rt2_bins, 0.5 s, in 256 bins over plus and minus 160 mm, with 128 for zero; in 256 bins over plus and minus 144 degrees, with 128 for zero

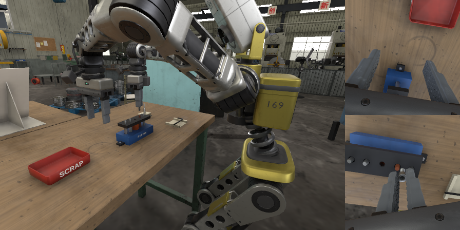R 427 115 985, 0 0 -100, 28 -96 0, 12. L 431 329 993, 0 1 -100, 99 -12 0, 64. Base. Camera 4 704 1181, 39 -86 -32, -91 -42 2

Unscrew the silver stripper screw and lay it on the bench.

0 133 30 126 128 128 85 255 126 65 126 128 128 128 107 128 128 128
